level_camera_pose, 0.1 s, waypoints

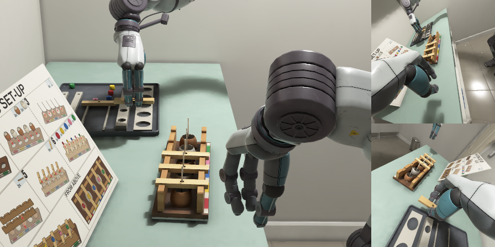R -127 449 1263, -1 100 0, 2 0 -100, 15, tips 22 39 153, 34 76 154, 9 74 155. L 110 417 678, 0 100 0, 40 0 -92, 20, tips 21 -38 153, 30 -78 155, 6 -78 154. Base. Camera 559, 1 38 92, 100 -2 0
R468612566499600500502500400015t500500500i500500500m500500500 L528604419500600500540500408020t500500500i500500500m500500500 B500500500

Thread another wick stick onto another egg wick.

R477609555500600500504500400001t501512497i499495498m500494498 L528604419500600501541500409020
